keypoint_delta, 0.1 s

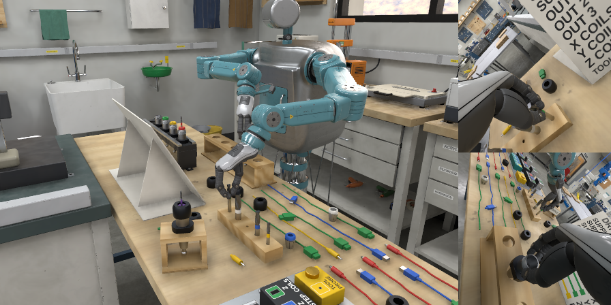R 57 377 1223, 0 100 0, -27 0 -96, 23, tips 15 29 124, 24 67 125, 6 67 125. L 0 434 895, 0 100 0, 87 0 49, 2, tips 15 -38 124, 23 -55 125, 6 -55 125. Base. Camera 521, 0 34 94, 100 0 0

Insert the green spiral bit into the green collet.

R500457501496500486504500514t502523492i498487496m500489496 L484476515497500499504500503t501496499i500503499m500502499 B500500500
